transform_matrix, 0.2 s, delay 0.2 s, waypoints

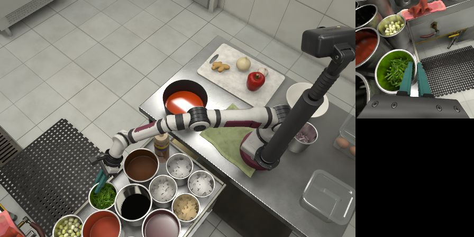R 393 570 53, 3 68 -73, 93 -29 -23, 12. Camera -35 636 1156, 31 -40 -86, -76 -65 3
matrix: 0.365 0.930 0.031 0.393 0.676 -0.288 0.678 0.570 0.640 -0.226 -0.734 0.053; gripper: 0.012

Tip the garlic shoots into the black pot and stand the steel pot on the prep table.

matrix: 0.355 0.935 0.029 0.396 0.681 -0.280 0.676 0.570 0.640 -0.220 -0.736 0.063; gripper: 0.000
